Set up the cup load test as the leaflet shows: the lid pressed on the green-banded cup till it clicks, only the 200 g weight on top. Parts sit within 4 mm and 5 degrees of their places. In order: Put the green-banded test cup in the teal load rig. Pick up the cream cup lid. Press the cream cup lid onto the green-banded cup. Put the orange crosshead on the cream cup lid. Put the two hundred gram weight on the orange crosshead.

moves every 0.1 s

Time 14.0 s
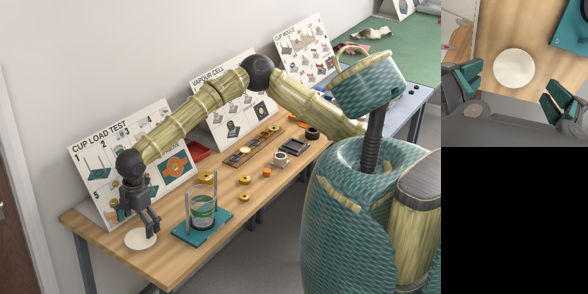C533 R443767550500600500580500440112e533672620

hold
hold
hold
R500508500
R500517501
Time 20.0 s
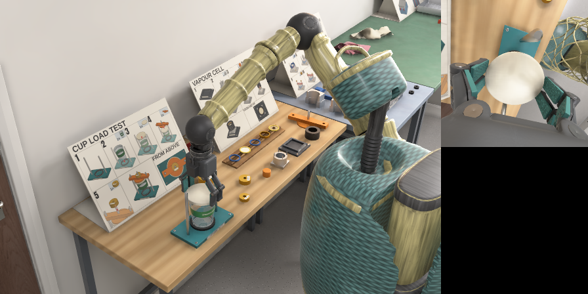C533 R491750568499600500580501440099e569649648

R500504500
R500500500e499503503
R500497500
R500494500
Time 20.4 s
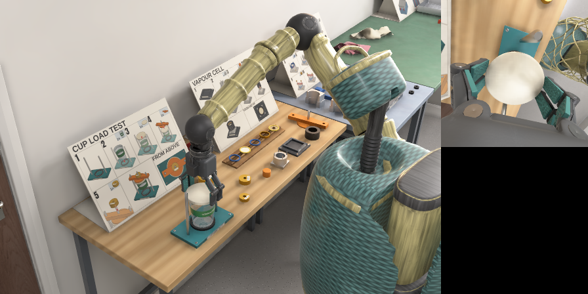C533 R491749568500600500580500440099e569650648

R500494499
hold
R500500500
hold
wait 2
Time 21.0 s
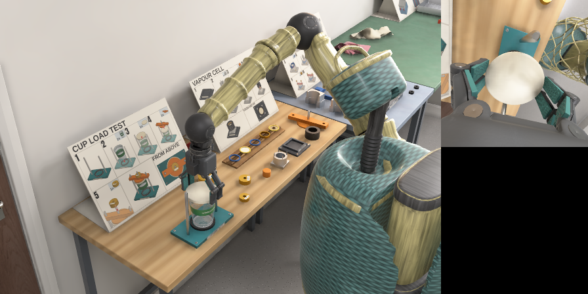C533 R491748568500600500580500440099e570649648

R500502500
R499503501
R499504501
R499504501500500500513
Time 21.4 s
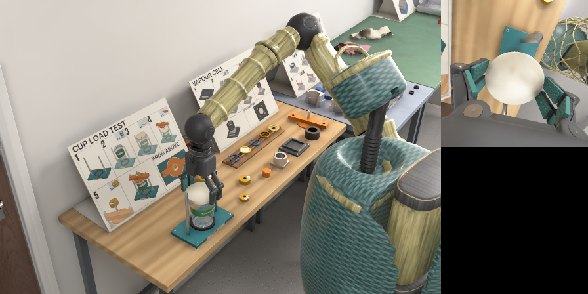C533 R490749568500600500580500440099e569650648

hold
hold
hold
hold
hold
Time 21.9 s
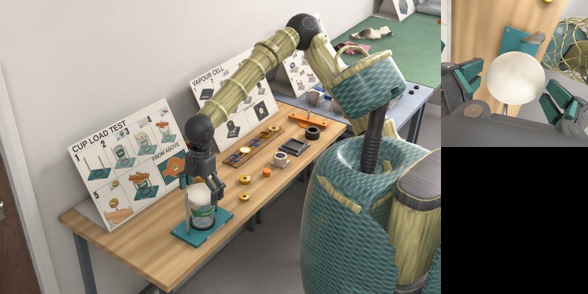C533 R490750568500600500580500440112e569650648

R500489500
R501477501e509494501
R504463505e517491504
R507456512e525488507
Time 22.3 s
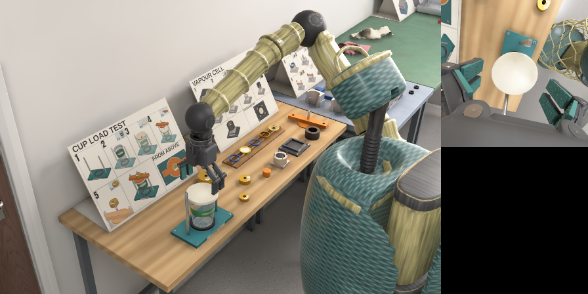C533 R491738570500600500580500440112e573648649

R513457520500502500500e531488511
R518465527500504500494e535490515
R520476530500510500500e536491514
R521486531500516499493e536491512
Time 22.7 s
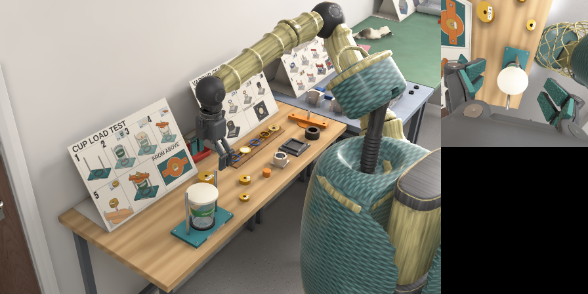C533 R499725582499600500573501432104e588643655

R523494534500518499500e537493512
R525499538500519499496e539496515
R528504541500518499500e541499516
R529508543501518499496e542501517
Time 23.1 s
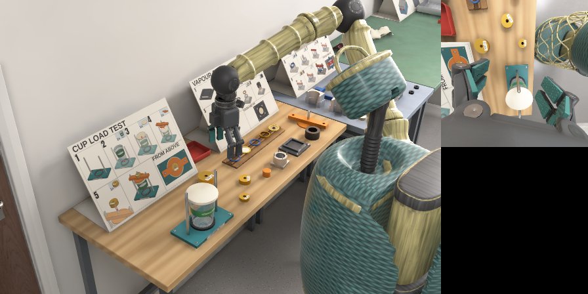C533 R510725599500600499552500414095e605641662

R529510543501517500500e543504516
R529511544501516500496e543505516
R530511544500516499500e542507515
R529511544500517499496e542508513
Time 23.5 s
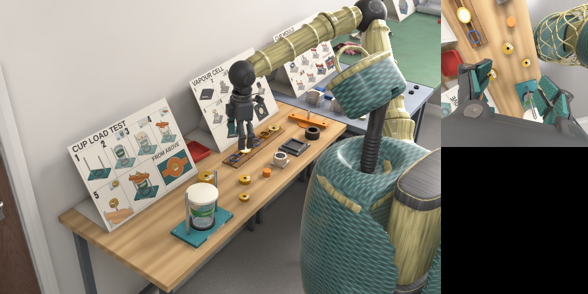C533 R523730618499600499529499404087e624644670

R529512543501517499500e542510512
R530511543501516499496e541511511
R530511544501516499500e541512510
R529511544501516500496e541513509
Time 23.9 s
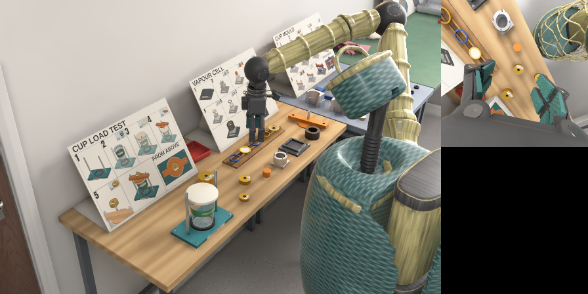C533 R535735637500600499504499400079e643649676

R529512544501516499500e540514508
R529511544501517499496e539515506
R529511544501517499500e538517505
R529511544501516499496e537518505
